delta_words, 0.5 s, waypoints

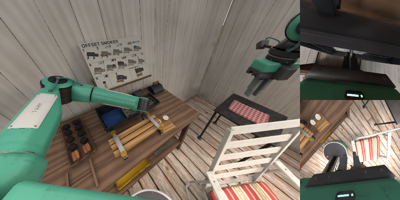R 388 229 304, 1 100 0, 100 -1 7, 18. L -143 504 537, -50 57 66, -80 0 -60, 6. Base. Head 6 41. Camera 672, 0 66 75, 100 0 0

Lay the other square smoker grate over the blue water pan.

R away 1 tipaway 0 L up 6 tipaway 0 open 18 B500500500 E500500
